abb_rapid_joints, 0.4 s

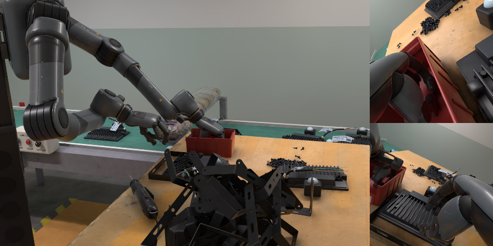R joints -17 42 -54 124 -47 -79 115, 376 -179 107, 38 4 -92, 71 -65 27, 24, tips 17 26 124, 25 66 125, 6 67 125, -13 40 67. L joints 62 3 -103 46 35 -21 63, 607 -143 6, 4 -2 -100, -78 62 -5, 0, tips 16 -35 107, 24 -53 109, 6 -44 68, -13 -41 61. Torso joints 726. Camera -106 -1465 591, 39 87 -30, 91 -42 -4
T_ROB_R: MoveAbsJ [-16.6,42.0,-54.4,123.6,-46.8,-78.8,114.7], vmax, fine, tool0;
T_ROB_R: g_MoveTo 23.9;
T_ROB_R: Set_thumb [17.3,25.9,123.9];
T_ROB_R: Set_index [25.2,65.8,124.8];
T_ROB_R: Set_middle [5.6,66.7,124.8];
T_ROB_R: Set_ring [-13.1,39.9,67.1];
T_ROB_L: MoveAbsJ [61.7,3.4,-102.5,46.2,34.6,-21.5,63.1], vmax, fine, tool0;
T_ROB_L: g_MoveTo 0.0;
T_ROB_L: Set_thumb [16.1,-34.7,107.4];
T_ROB_L: Set_index [24.5,-53.5,109.4];
T_ROB_L: Set_middle [5.6,-44.0,68.2];
T_ROB_L: Set_ring [-13.3,-40.8,60.7];
Set_torso [725.6];

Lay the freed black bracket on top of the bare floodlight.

T_ROB_R: MoveAbsJ [-13.4,36.9,-56.4,114.0,-47.8,-76.5,119.2], vmax, fine, tool0;
T_ROB_R: g_MoveTo 20.3;
T_ROB_R: Set_thumb [16.3,27.9,123.9];
T_ROB_R: Set_index [25.2,64.4,124.3];
T_ROB_R: Set_middle [5.6,65.3,124.8];
T_ROB_R: Set_ring [-12.9,39.9,67.0];
T_ROB_L: MoveAbsJ [64.3,7.7,-101.5,54.1,34.0,-24.8,64.7], vmax, fine, tool0;
T_ROB_L: g_MoveTo 6.1;
T_ROB_L: Set_thumb [17.2,-29.9,107.4];
T_ROB_L: Set_index [25.4,-62.0,109.4];
T_ROB_L: Set_middle [5.6,-43.9,74.8];
T_ROB_L: Set_ring [-13.3,-39.8,65.4];
